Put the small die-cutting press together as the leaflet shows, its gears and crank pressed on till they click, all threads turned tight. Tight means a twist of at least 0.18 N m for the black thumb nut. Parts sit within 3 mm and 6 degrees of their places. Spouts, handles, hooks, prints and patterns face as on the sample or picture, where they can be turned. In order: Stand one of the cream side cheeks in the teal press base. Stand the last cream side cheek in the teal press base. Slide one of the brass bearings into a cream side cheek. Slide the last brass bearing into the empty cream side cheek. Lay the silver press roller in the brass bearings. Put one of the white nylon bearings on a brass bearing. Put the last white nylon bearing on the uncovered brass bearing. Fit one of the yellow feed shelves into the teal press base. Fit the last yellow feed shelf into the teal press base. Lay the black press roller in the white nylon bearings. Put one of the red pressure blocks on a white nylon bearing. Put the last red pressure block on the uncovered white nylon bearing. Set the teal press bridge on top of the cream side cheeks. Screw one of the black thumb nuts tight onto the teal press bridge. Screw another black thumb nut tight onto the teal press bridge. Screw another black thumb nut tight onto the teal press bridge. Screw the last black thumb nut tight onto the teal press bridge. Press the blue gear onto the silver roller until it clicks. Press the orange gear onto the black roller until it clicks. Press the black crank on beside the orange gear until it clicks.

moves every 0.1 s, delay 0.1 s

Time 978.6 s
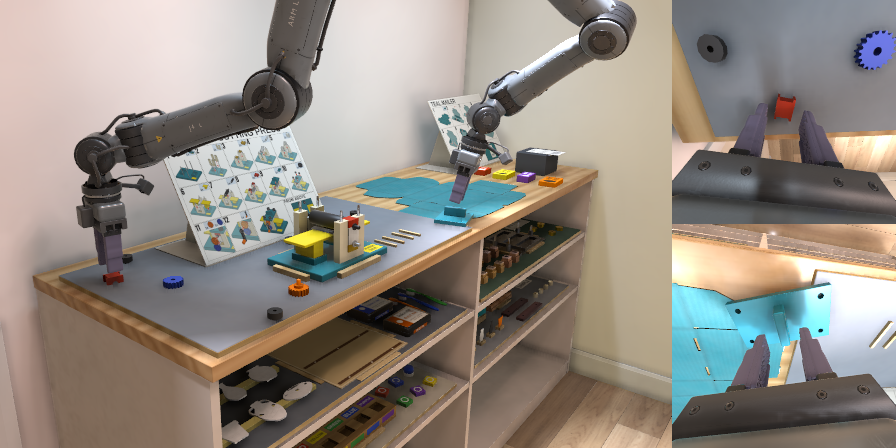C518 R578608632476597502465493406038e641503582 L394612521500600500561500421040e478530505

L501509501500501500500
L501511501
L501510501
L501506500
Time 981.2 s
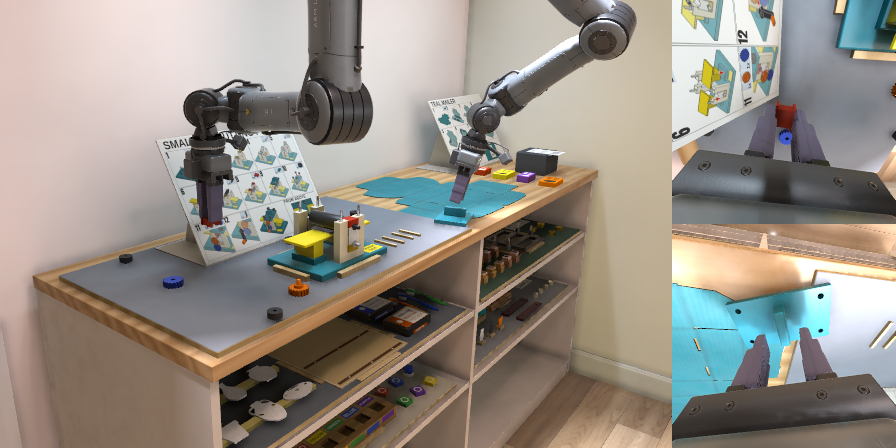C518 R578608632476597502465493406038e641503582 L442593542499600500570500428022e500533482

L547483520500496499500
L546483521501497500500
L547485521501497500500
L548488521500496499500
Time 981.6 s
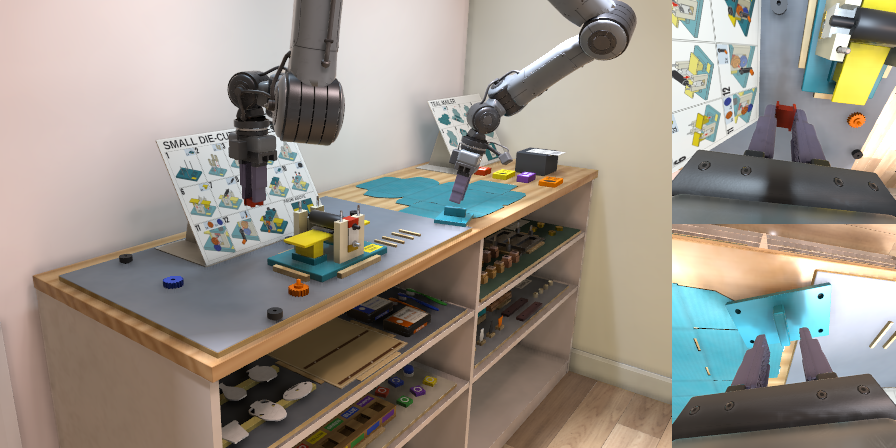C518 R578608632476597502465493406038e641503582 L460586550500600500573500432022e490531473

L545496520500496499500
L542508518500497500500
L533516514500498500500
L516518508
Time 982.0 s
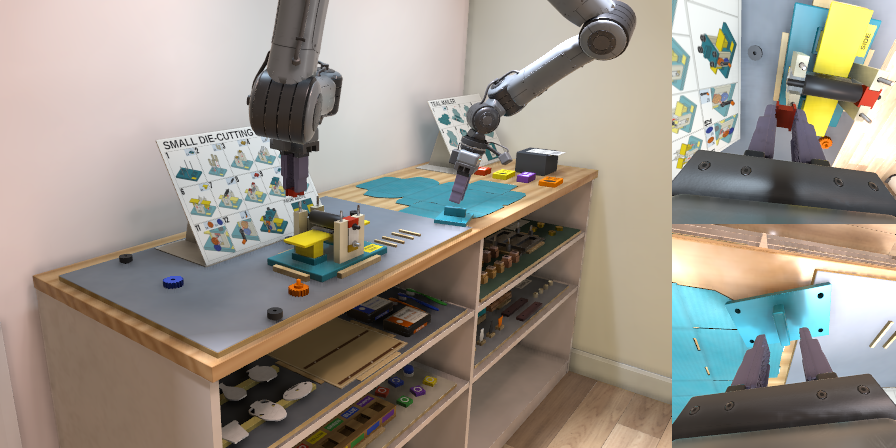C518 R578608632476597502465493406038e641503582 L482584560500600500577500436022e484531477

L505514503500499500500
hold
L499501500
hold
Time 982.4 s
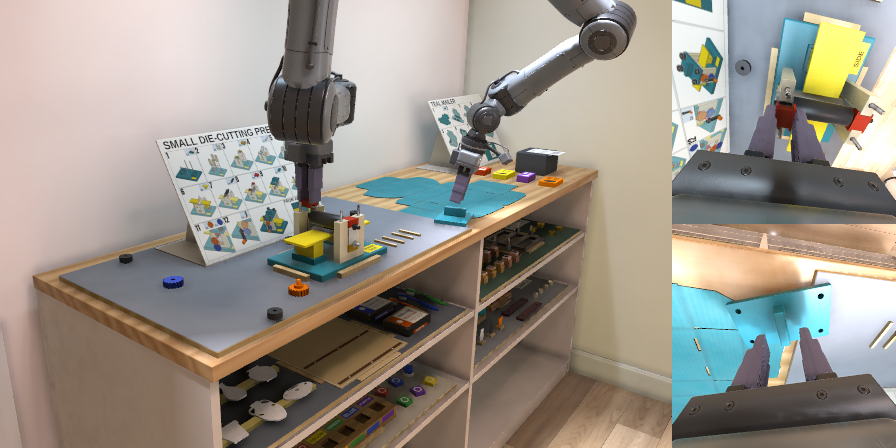C518 R578607632476597502465493406038e641503582 L487590562500600499578500437022e489532479

hold
L500503501
L500506502501500500500
L500507501
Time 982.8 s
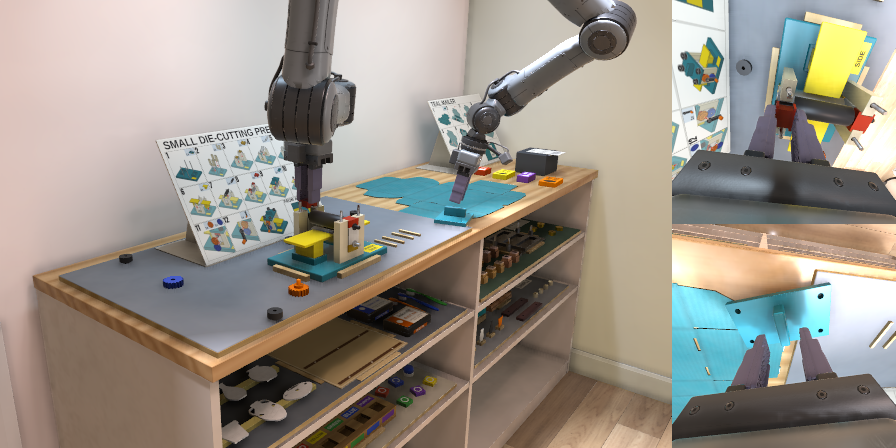C518 R578608632476597502465493406038e641503582 L487590562500600499578500437022e490533479

L500506500
hold
hold
hold
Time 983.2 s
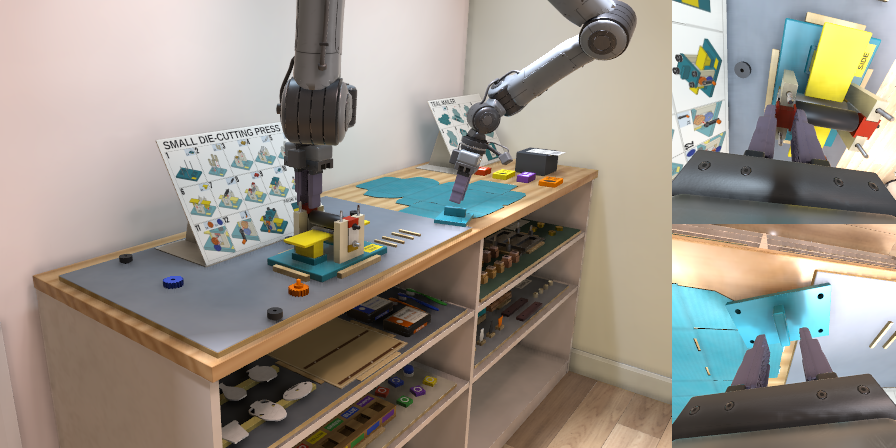C518 R578608632476597502465493406038e641503582 L487593562500600500578500437022e494533479

hold
hold
L499500501
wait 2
R499504500499499500500
R499510500 L499501501
R499515500 L499502501
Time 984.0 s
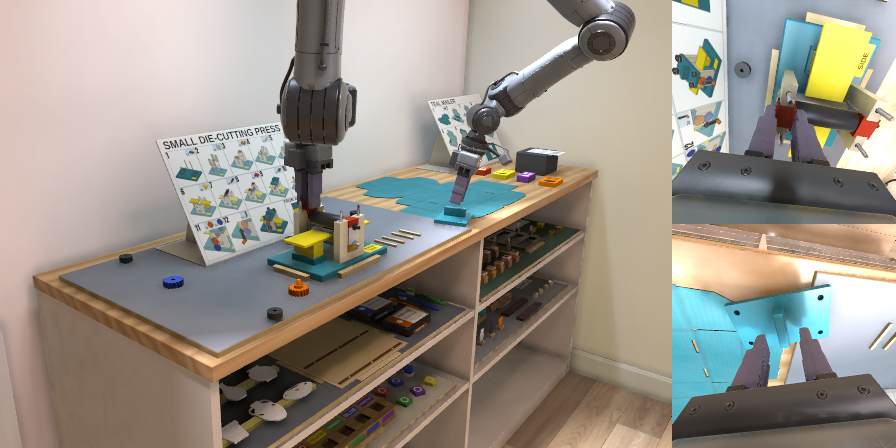C518 R578609632476597501466493406038e641503583 L487593562500600500578500437022e494533480

R499518500 L499502501
R499517500
R500512500500500500462 L499501501500500500511
R500506500
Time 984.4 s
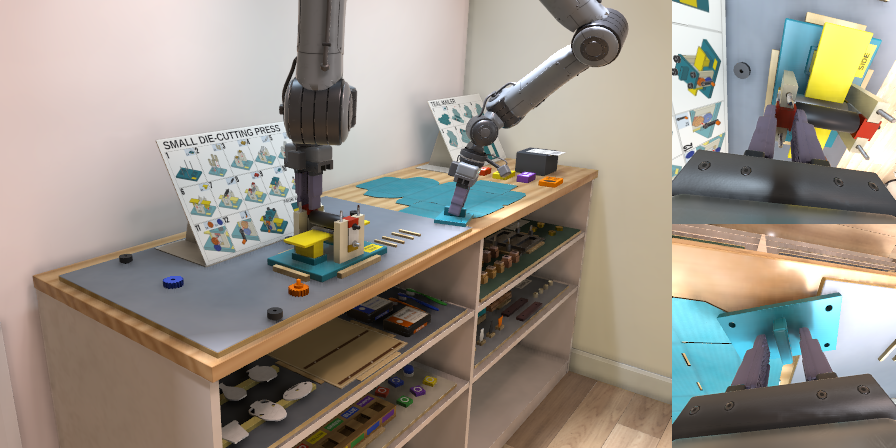C518 R578616632476597501466492406038e638507584 L487594562500600500578500437022e495533480

hold
hold
hold
hold
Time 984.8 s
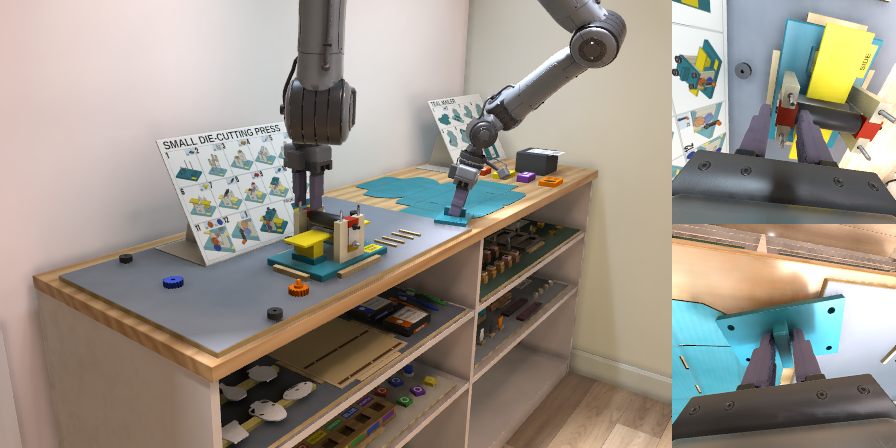C518 R578617632476597501466493406017e638507584 L487594563500600500578500437033e495533480

hold
hold
R499499500 L499500499500501500506
R495495496500498500500 L496495495500502500500
R489490490501495500500 L491491488500504500500
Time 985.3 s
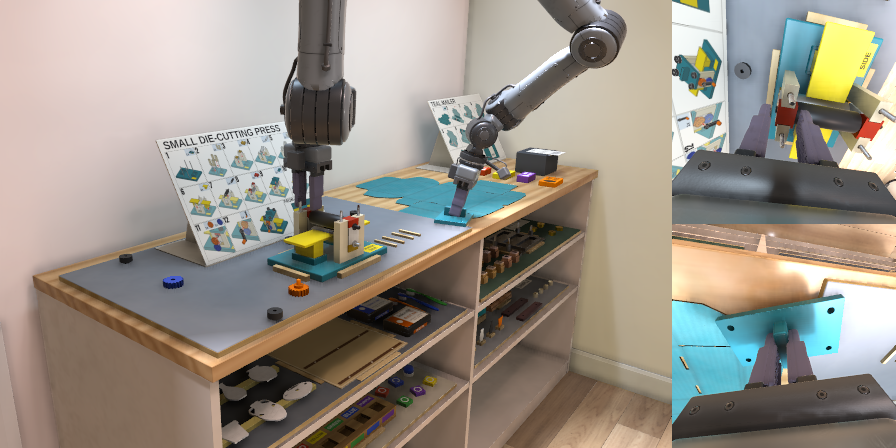C518 R578617632476597501466492406014e637507584 L486594563500600500578500437033e495533480

R479484481501491500500 L481493476500510500500
R471479473500488500500 L472497466500515500500
R466478468500485500500 L465501462500517500500
R465479467501484500500 L461505463500519500500
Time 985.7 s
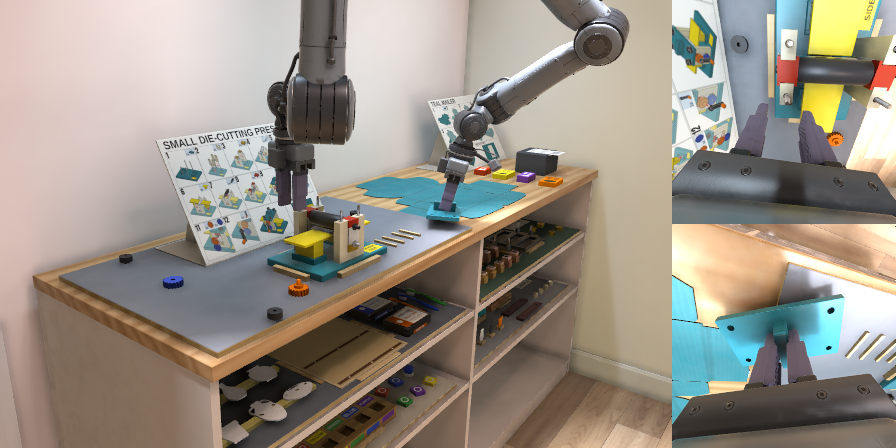C518 R568610622477597498481493402014e639506582 L477591551500600500565500424039e496531470

R465479467501485500500 L459508466500520500500
R464480466501485500500 L456509469500520501500
R463481467501484500500 L453510474500521501500
R464481467501484500500e487513499 L451511479499523500500
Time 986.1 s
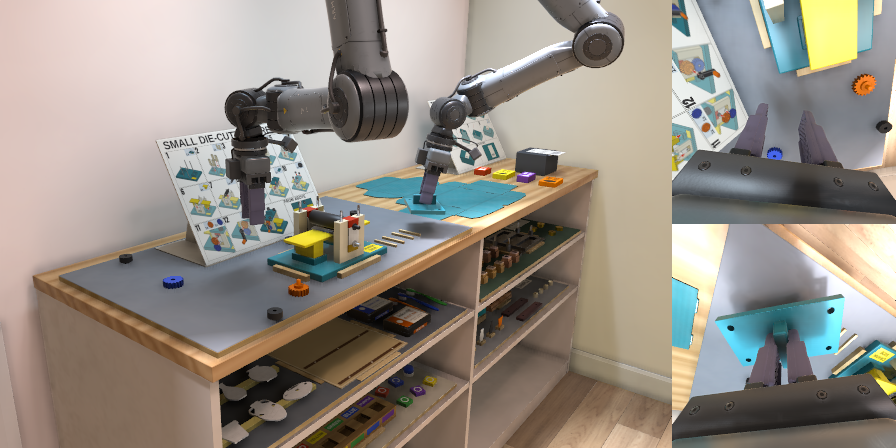C518 R552602606478597494505495400014e637508582 L458594536500600500540500408039e513530469

R464480467501485501500 L449511487500523500500
R463480465500485501500 L447511492500523501500
R464481466500484500500 L448511499500523501500
R464481467501484500500 L447510504500522501500
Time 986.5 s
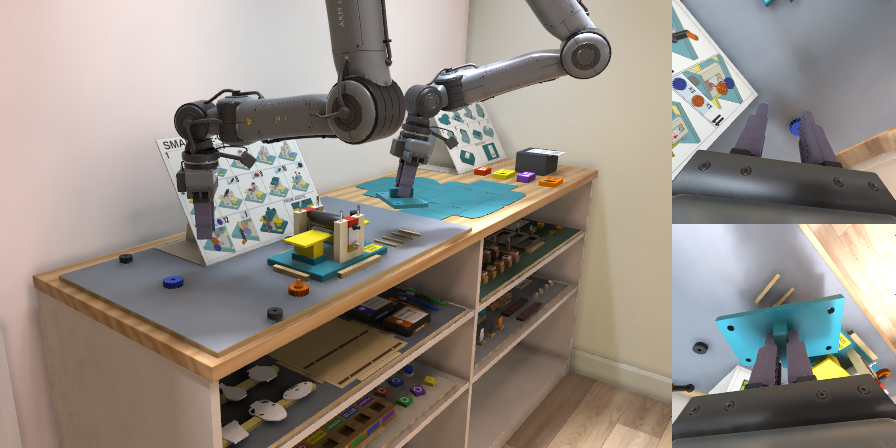C518 R537594591480598491528496404014e631514582 L436599530501600500506500400039e513532482

R464481466501485501500 L447510511500521500500
R464481466500485501500 L449510516500521500500
R463481466500484501500 L450510520500520501500
R463481465500484501500 L452511522500519501500
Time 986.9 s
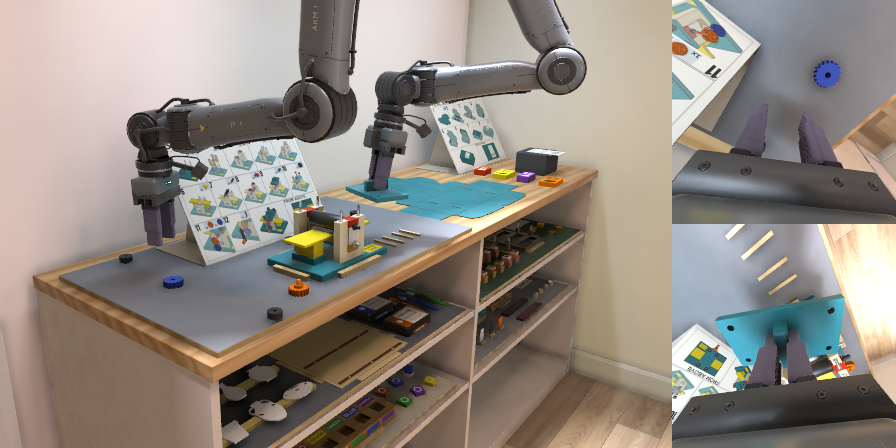C518 R521586576483598488550498414014e618523579 L413604535501600500473500404039e495534495

R464483466501484500500 L455512525500517501500
R464486465501484500500 L460513526500515500500
R464492466500485501500 L472513519500511500500
R468499469500486501500 L484511512501506500500
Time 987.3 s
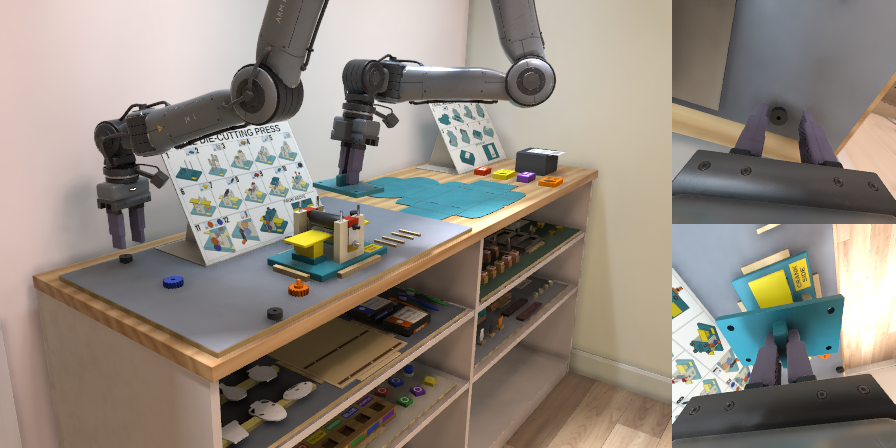C518 R507580563486598486568499426014e599529570 L396609544501600499452500412039e473529505

R479507479500491501500 L495508505501503500500
R490511490500496501500
R498507498
R500501499
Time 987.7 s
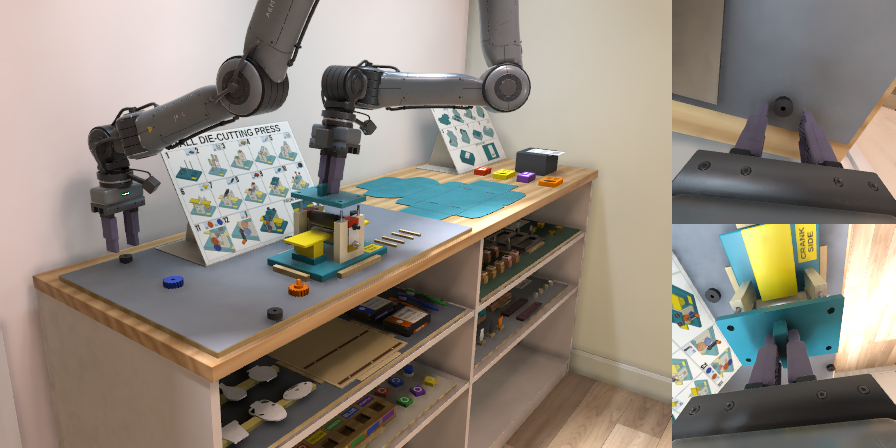C518 R497583553487598484578500437014e588532575 L392612548501600500447500415039e467526508

hold
hold
hold
hold
L500501500
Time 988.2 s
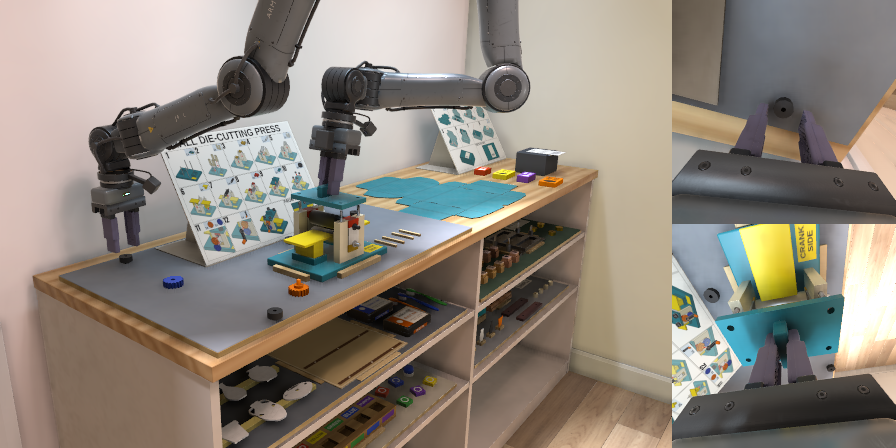C518 R497584553487598484578500437014e588532576 L392612547500600500447500415039e467526508

hold
hold
hold
R501502502
R501505503500499499500
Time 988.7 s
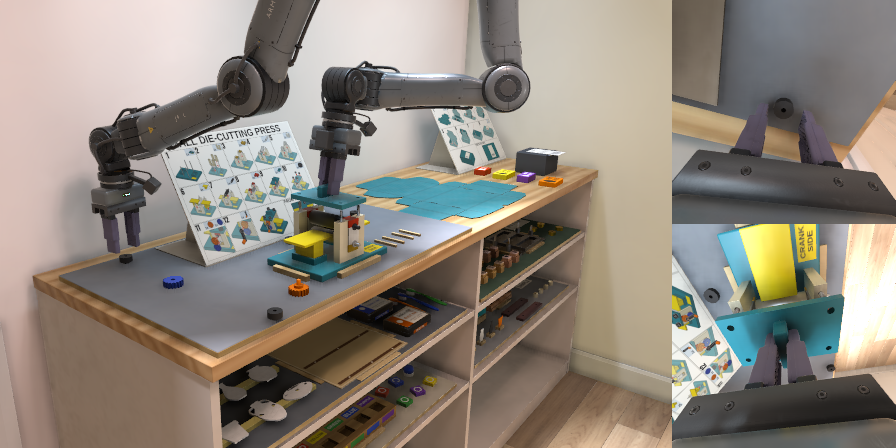C518 R497584553487598484578500437014e588532576 L392612547500600500447500415039e467526508

R501505502 L500500500
R500503499499500500500
R500502500
hold
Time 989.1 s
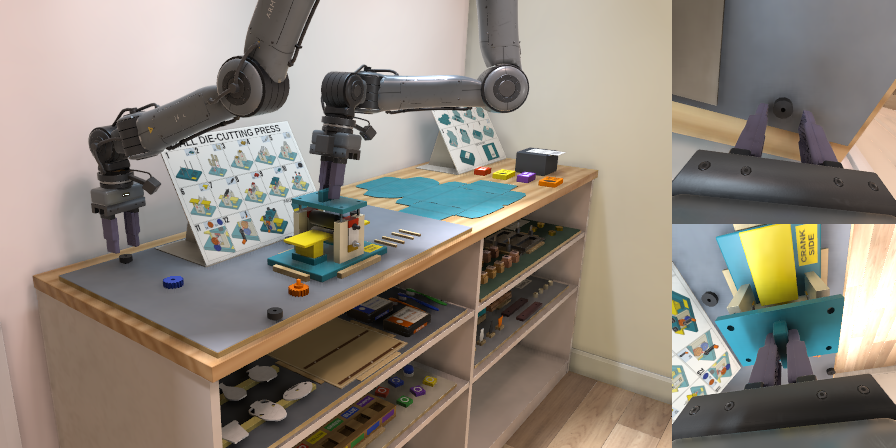C518 R498586554488598484578499438014e588533578 L392612547500600500447500415039e467526508

hold
hold
R500501500 L500503500
R500504500 L501507500499500501500
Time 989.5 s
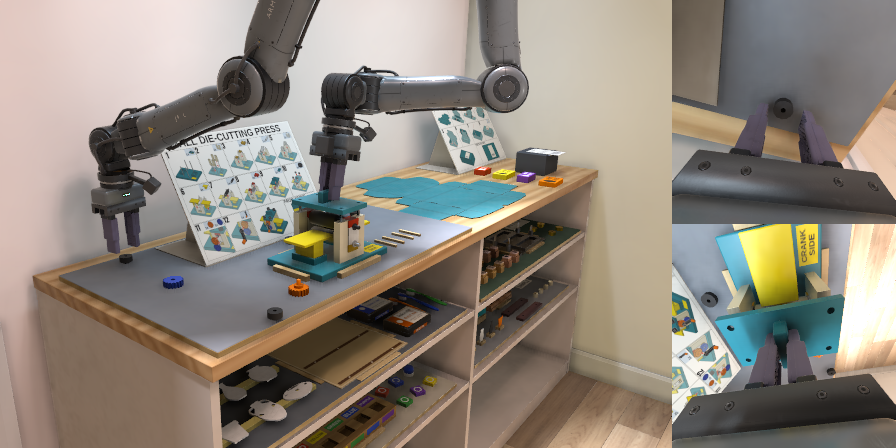C518 R498587554488598483578499438014e588533578 L392612547500600500447500415039e467526508

R500506500 L501512500
R500506500 L501515500
R500505500 L500512500
R500505500500500500518 L500508500501500500461
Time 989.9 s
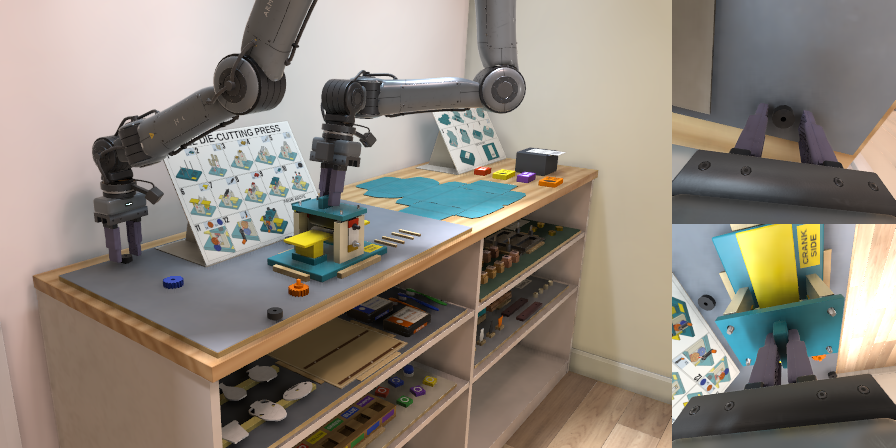C518 R498590554488598484578499438014e587533582 L392617547500600499447499415039e466525509

R500503500 L500504500
L500502500500500500500
hold
hold
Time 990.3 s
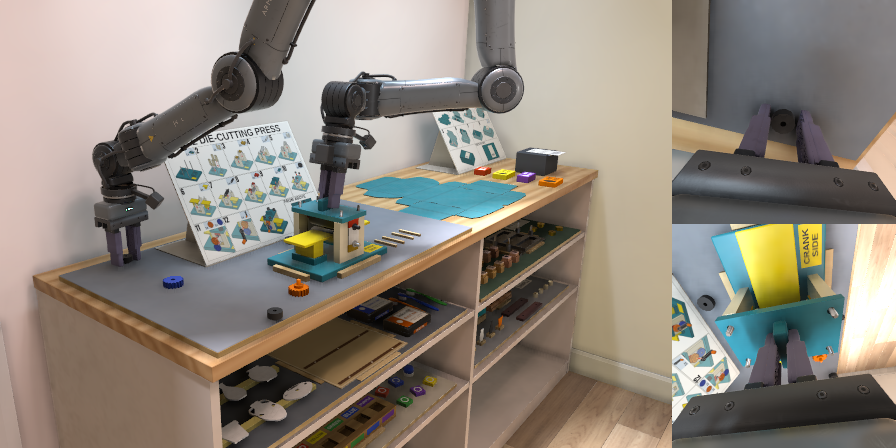C518 R497591554487598484578500438014e587533585 L392619547500600500447500415034e465524510

hold
R500499500 L500498500
R500493500 L500491500
R500486503500501500507 L501482500
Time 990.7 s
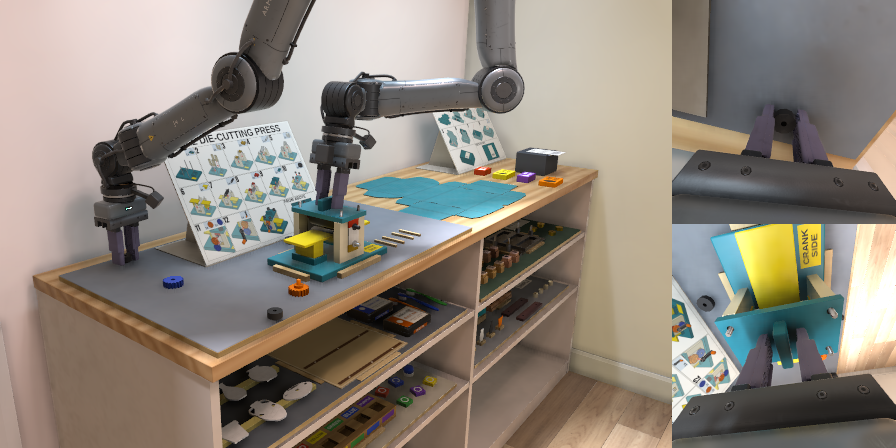C518 R498590554488598484578499437032e587533584 L392619547500600500447500415026e465525510

R502480514501504500500 L503468499500497500500
R505479527502507499500 L508458496500493500500
R509489539502511498500 L520459491500484500500
R510501546503514497500 L533466486499474499500
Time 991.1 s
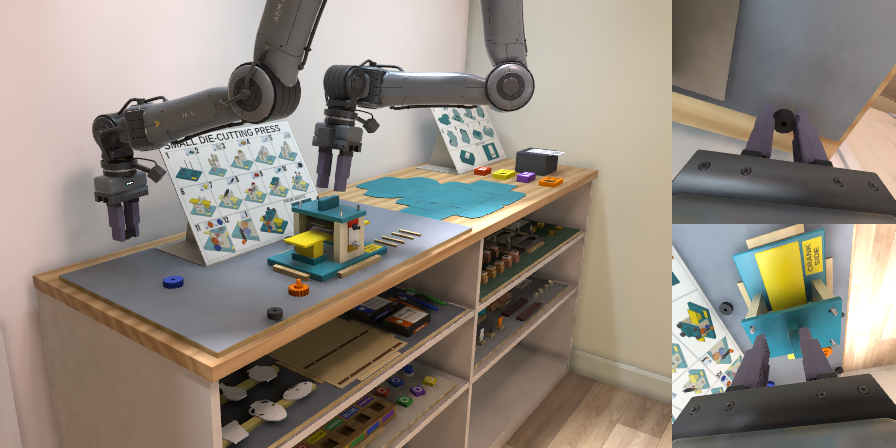C518 R498583560487598485574500433039e590532573 L394606547499600500451500413026e472528506

R510510549503514497500 L544475486500466499500
R509514549503514497500 L548482486500461500500
R509517547502514497500 L551488487500458499500
R509519547502513497500 L552492490500456499500
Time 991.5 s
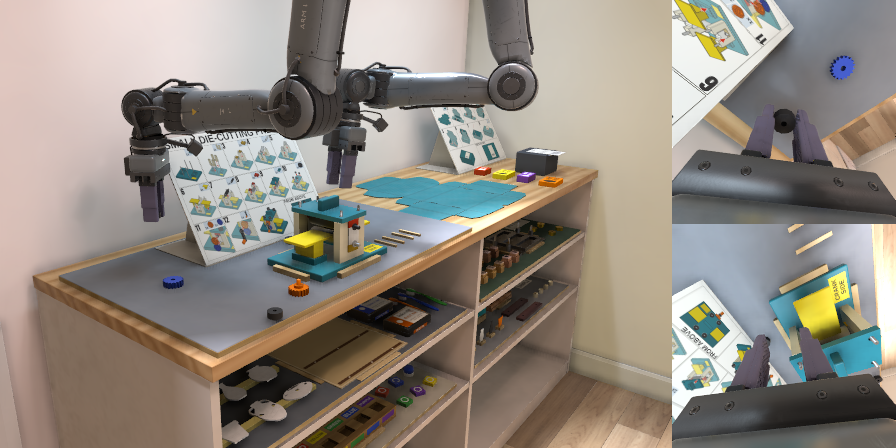C518 R503587583489599492556499417039e592531571 L414593540499600500505500400026e489533496

R509519547502513497500 L553494494500455499500
R510519547503513497500 L554495498500455499500
R509519546502513497500 L554494502499455499500
R509519546502514497500 L553494507500455499500
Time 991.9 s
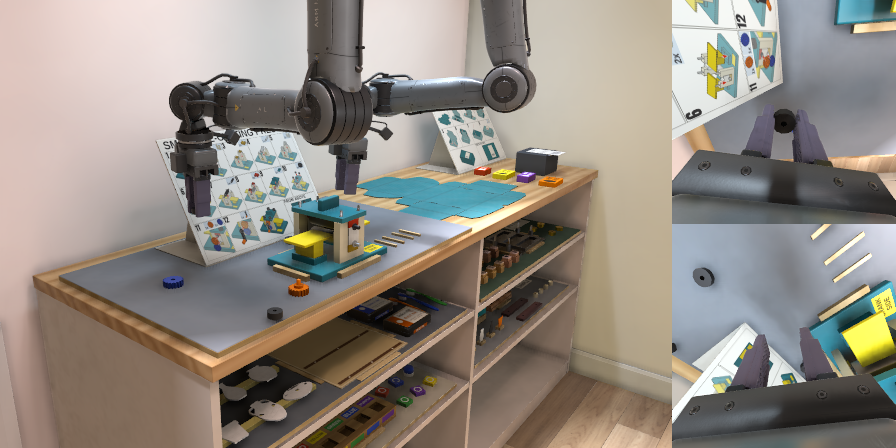C518 R507596604493600497539500408039e592532577 L437590538500600500567500425026e500534482

R508519545501513497500 L551494511500455500500
R510520545501513496500 L551495515500455500500
R508522542501512497500 L549495518500456499500
R508522538501511497500 L548495522500457499500
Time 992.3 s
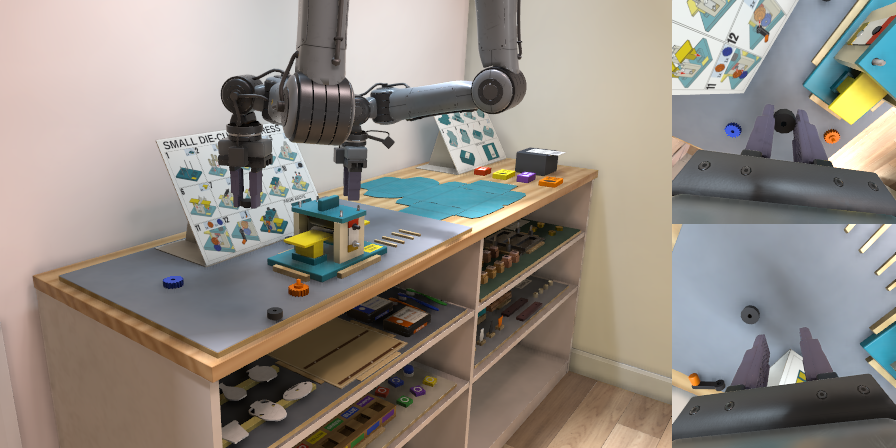C518 R511605624498600499519499402039e588533585 L460588544500600500599500484026e495531470

R506518528501508498500 L546496525500459500500
R502514515501504499500 L540498524500462500500
R502508505 L530500519500472499500e490501518
R501502501 L519501514500482499500e502502511
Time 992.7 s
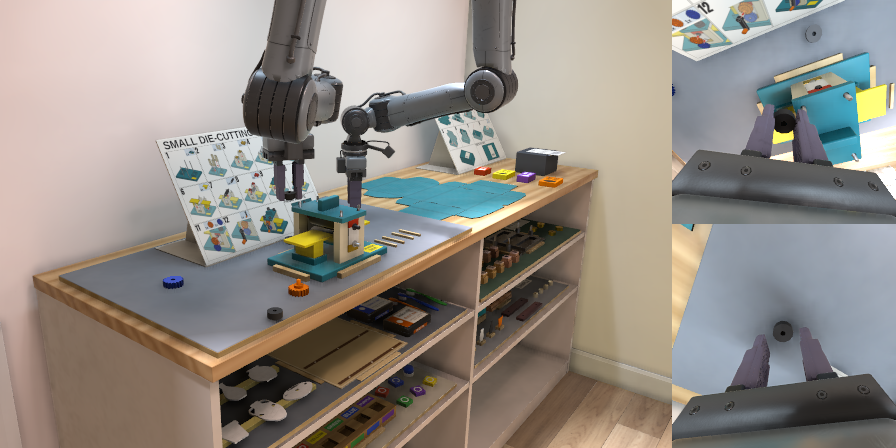C518 R513612634500600500510500400039e586533593 L479586554500600500591500542026e482530474

L509501507500491500500e504501505
hold
hold
hold
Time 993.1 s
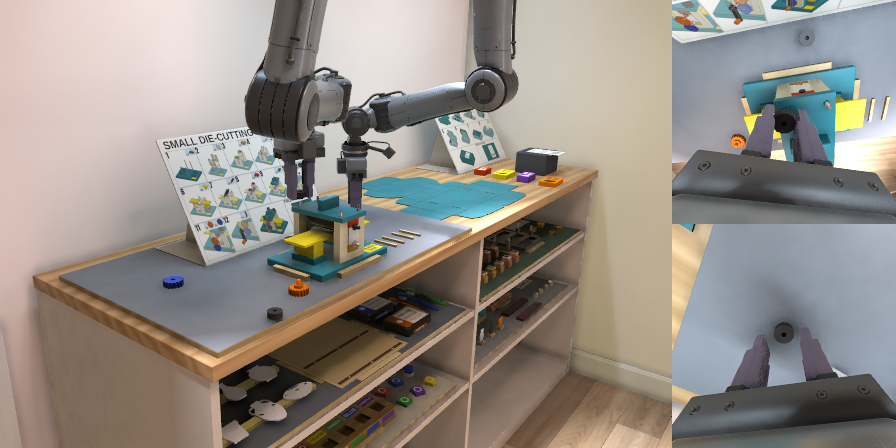C518 R513612634500600500510500400039e586533594 L483587557500600500586500552026e482531477

L499503501
L499505501
L500506501
L500505500
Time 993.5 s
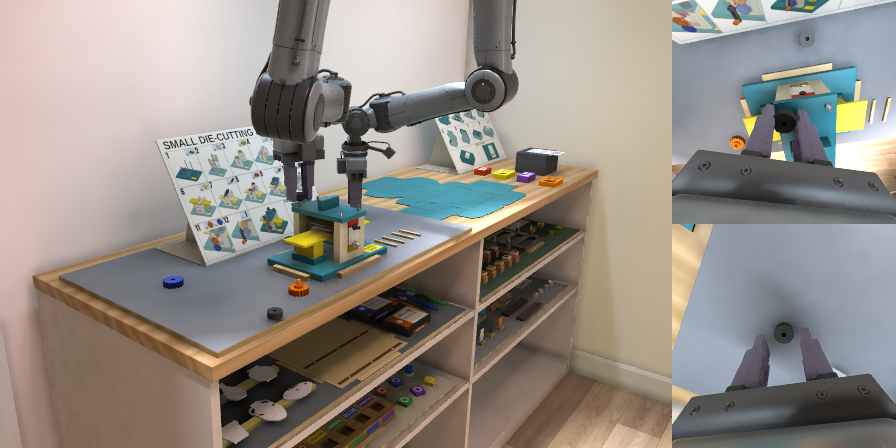C518 R513612634500600500510500400039e587533594 L482588557500600500586500552026e484531477

L500503500
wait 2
L500502501
L500501501
hold
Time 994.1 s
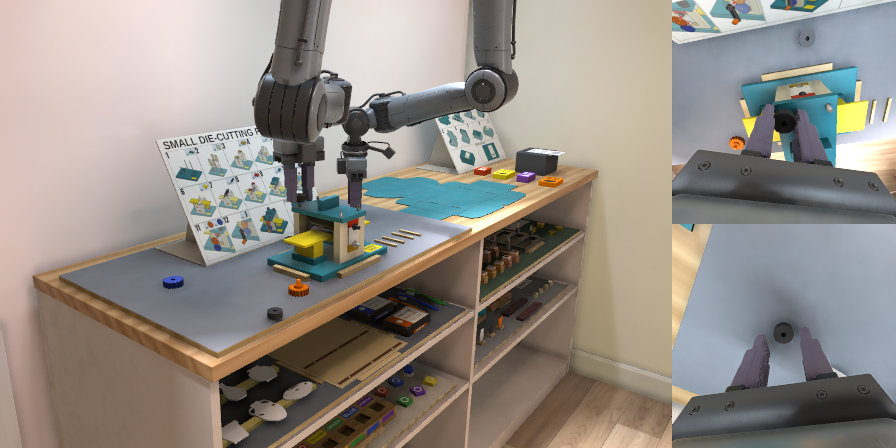C518 R513612634500600500510500400039e587533594 L482589557500600500586500552026e485532477

hold
L500500500
L500500499
L499500499
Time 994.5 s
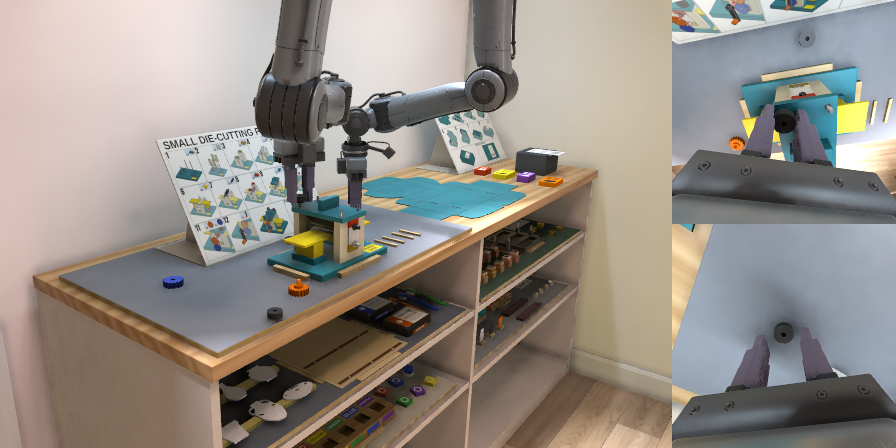C518 R513612634500600500510500400039e586533594 L482589557500600500586500552026e485532477

L498500500
hold
L498500501
L499500502
hold
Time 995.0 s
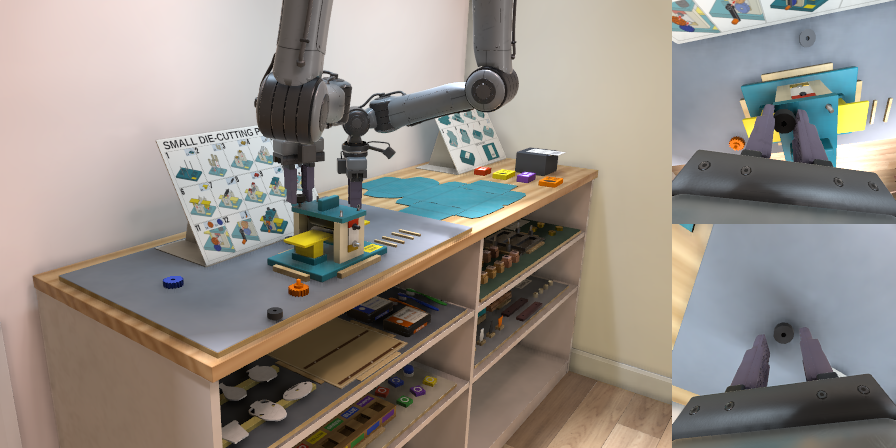C518 R513612634500600500510500400039e587533594 L482589557500600500586500552026e486532477

hold
L500499501
L500500501
L499501500
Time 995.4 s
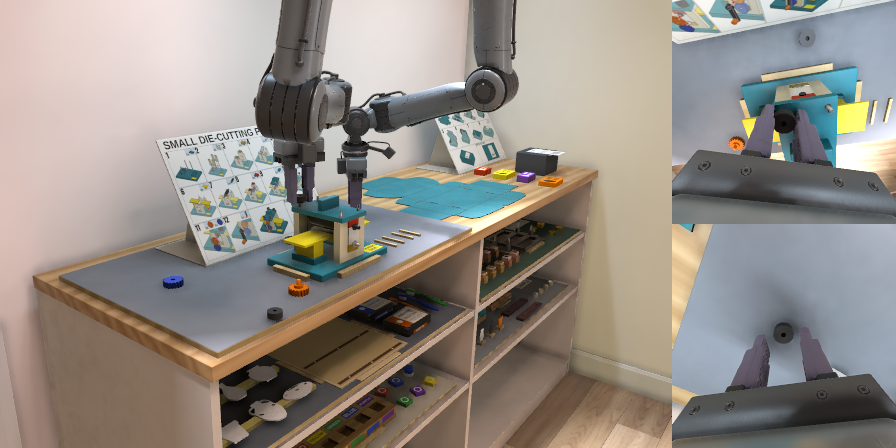C518 R513612634500600500510500400039e587533594 L482589557500600500586500552026e485532478

hold
hold
hold
L499501501
L499503501
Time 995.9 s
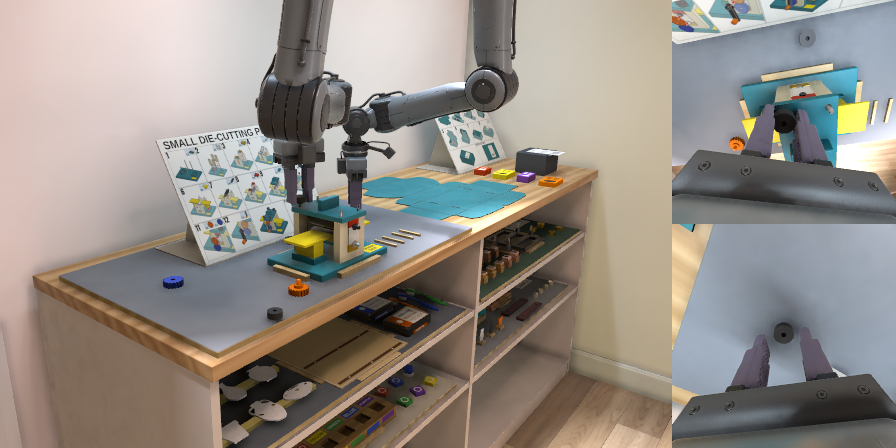C518 R513612634500600500510500400039e587533594 L482589557500600500586500552026e486532477

L499504501
L499503500500504500500
L499502501500523500500
L499501501500544500500
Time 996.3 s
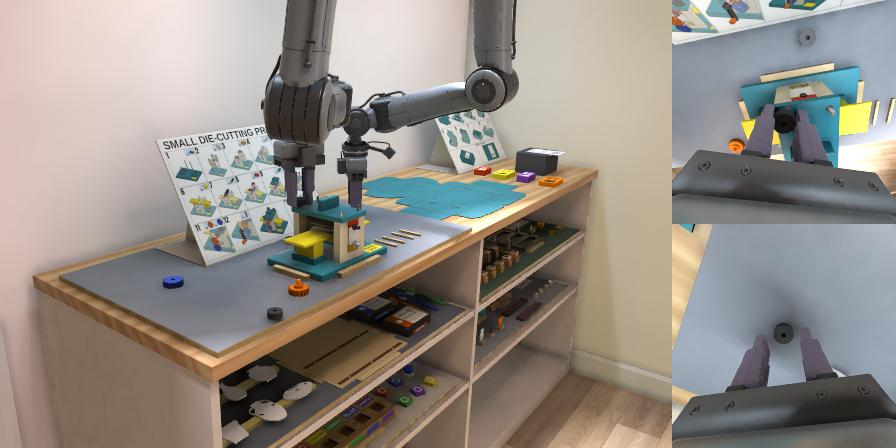C518 R513612634500600500510500400039e587533594 L482591557500600500587500550026e488532478

L499501501500554500500
L499501501501556500500
L498501501501555500500
L498501501500556500500
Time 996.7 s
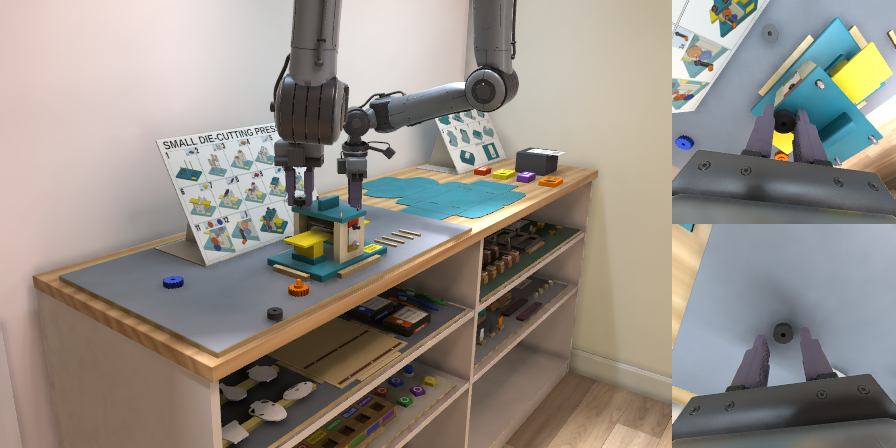C518 R513612634500600500510500400039e587533594 L483591557500600500598500479026e493532474

L498501501500556500500
L498501501501556500500
L498501501501556500500
L498501501500556500500
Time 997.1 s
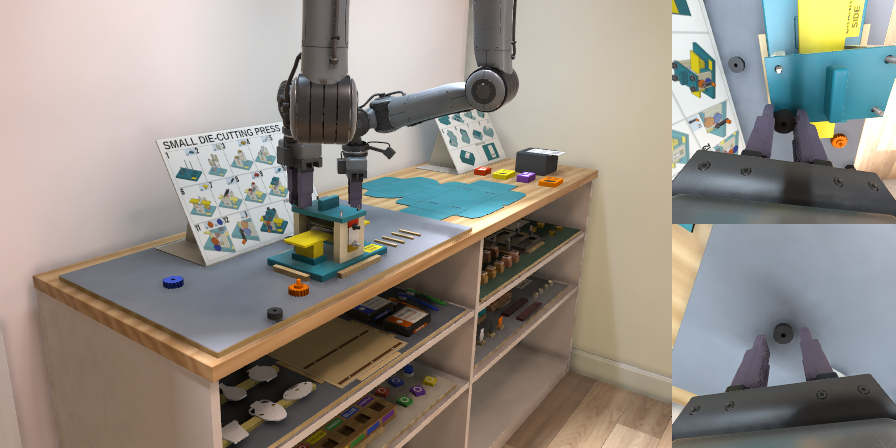C518 R513612634500600500510500400039e587533594 L483591557500600500550499413026e498531471

L498501501500556501500
L498501502501556500500
L498501502501555500500
L498501502501556501500
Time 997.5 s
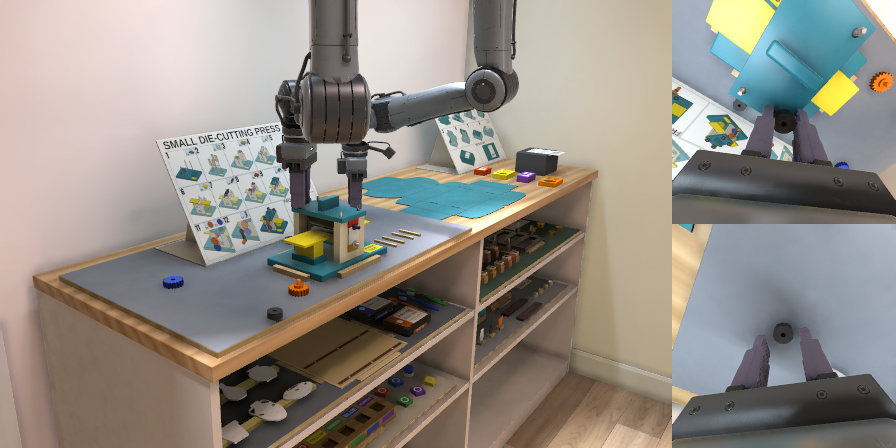C518 R513612634500600500510500400039e586533594 L483591557501600499469500405026e502531469

L498501502501556500500
L498501502501556500500
L498501502501556500500
L498501503501556500500
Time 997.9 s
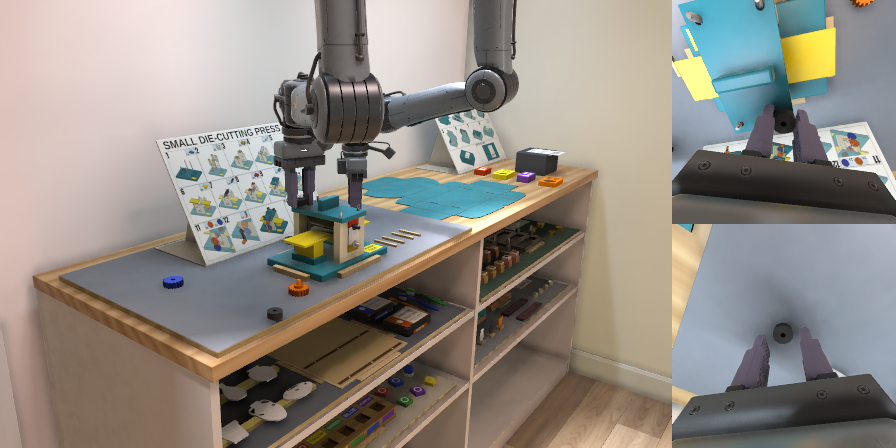C518 R513612634500600500510500400039e587533594 L483591556500600499409500459026e505531470

L498501503501556500500
L499501503501556500500
L499501502501556500500
L499501502501555500500
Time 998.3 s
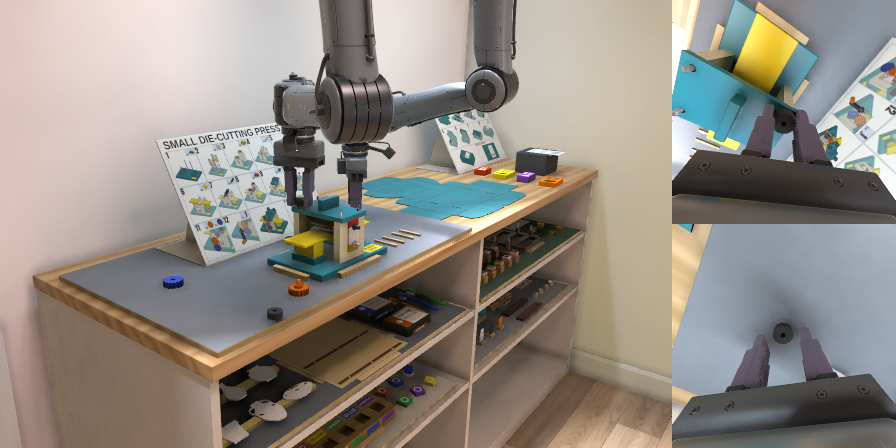C518 R513612634500600500510500400039e587533594 L482591556500600499409501541026e508531472

L499501502501556500500
L499501502501556500500
L499501502500556500500
L499501502500556500500
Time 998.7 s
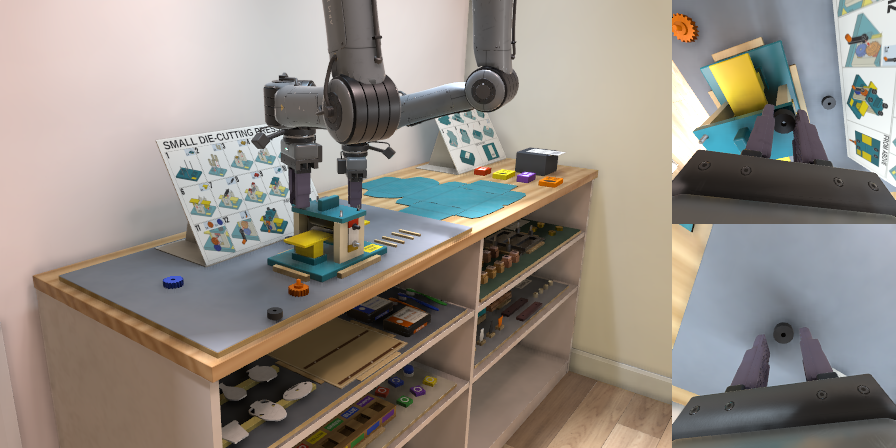C518 R513612634500600500510500400039e587533594 L482591557500600500469500595026e511532476

L499501502501556500500
L499501501501556500500
L499501501500556500500e501501508
L499501501500556500500e498501501
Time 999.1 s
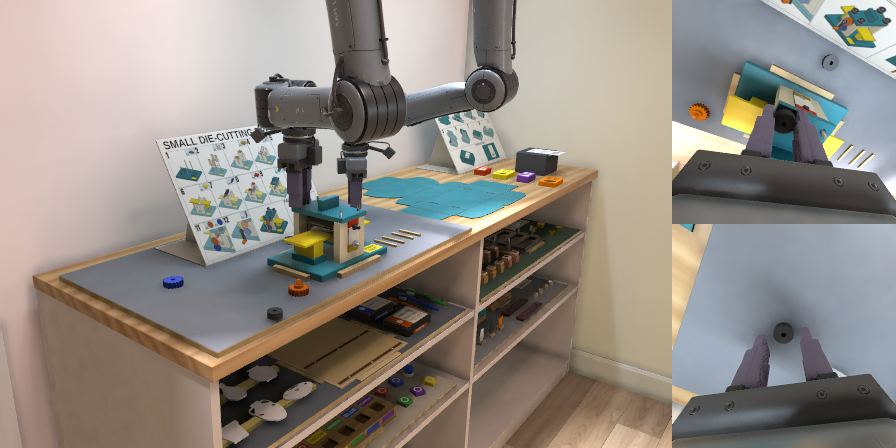C518 R513612634500600500510500400039e587533594 L482591557500600500550500587026e514532483

L499501501501556500500e497501499
L499501501501556500500e498501500
L499501501500556500500e498500502
L499501501500552500500
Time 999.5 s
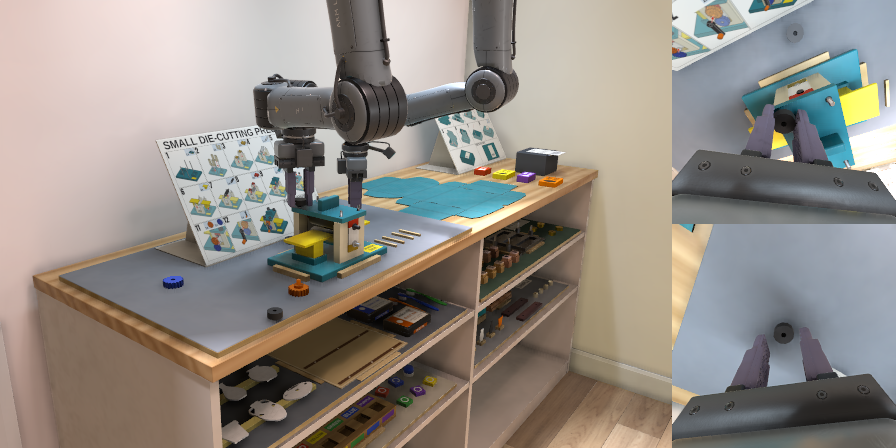C518 R513612634500600500510500400039e586533594 L483591557500600500598500521026e514532483

L499501501500532500500
L498501501500512500500
hold
hold
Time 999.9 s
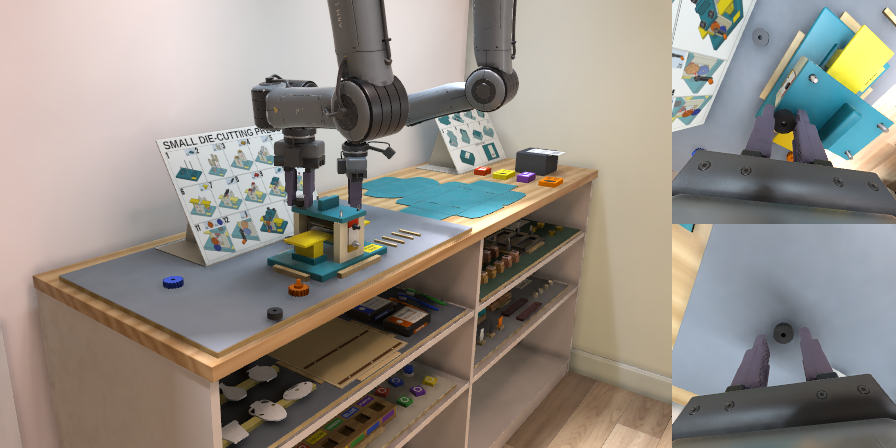C518 R513612634500600500510500400039e587533594 L483591557500600500596500471026e514532485

L498501501500500500510
L498501501500500500509
hold
hold
L499501500
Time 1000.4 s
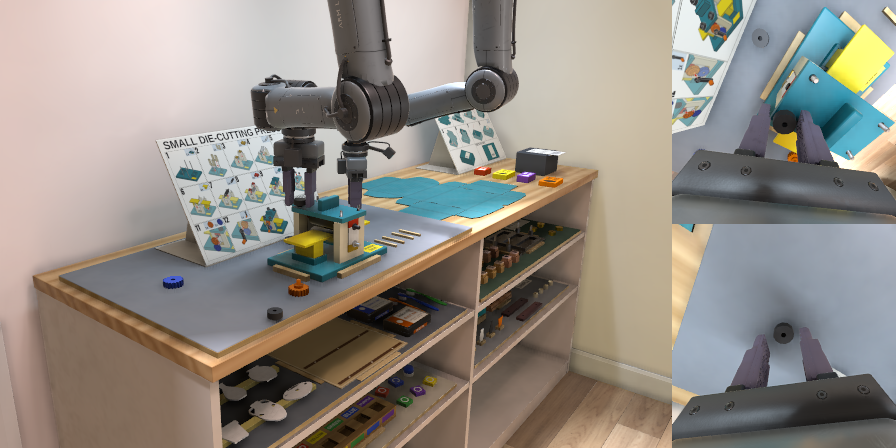C518 R513612634500600500510500400039e587533594 L482591557500600500596500471035e514532486

hold
L501500499500496500500
L500500500500477500500
L500500500500456500500
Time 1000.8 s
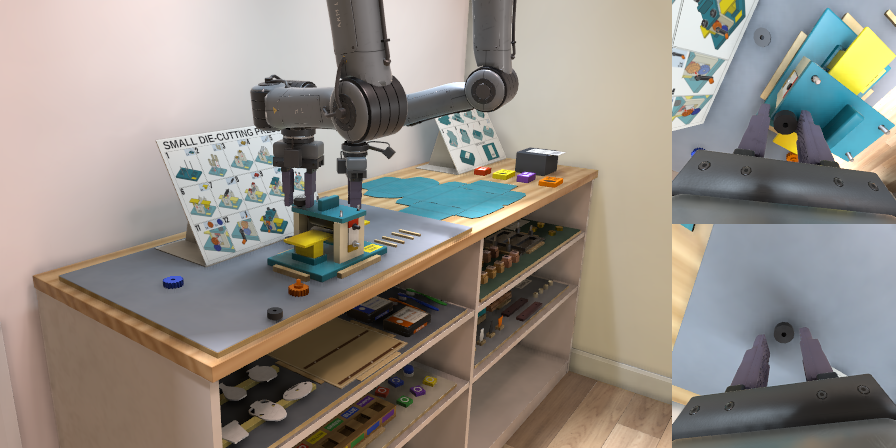C518 R513612634500600500510500400039e586533594 L482591557500600500598500478035e514532485

L500500500500447500500
L500500500500445500500
L500500500500445500500
L500500500500445501500
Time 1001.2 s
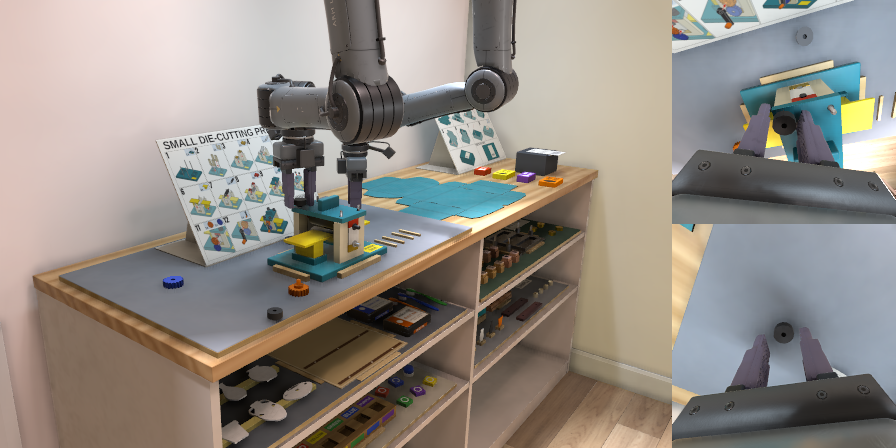C518 R513612634500600500510500400039e587533594 L482591557501600499584500555035e512532480

L500500500500445501500
L500500500500445500500
L500500500500445500500
L500500500500446500500
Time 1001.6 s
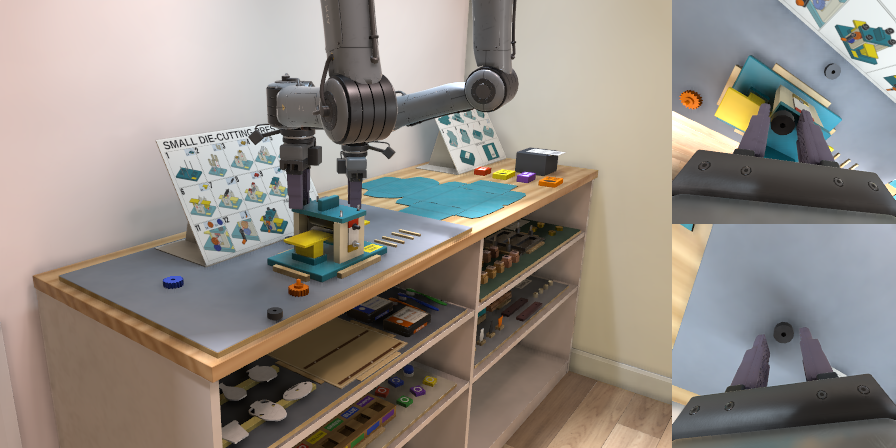C518 R513612634500600500510500400039e586533594 L482591557501600500516500599035e510531475

L500500500500445500500
L500500500500445500500
L500500500500445501500
L500500500500446501500
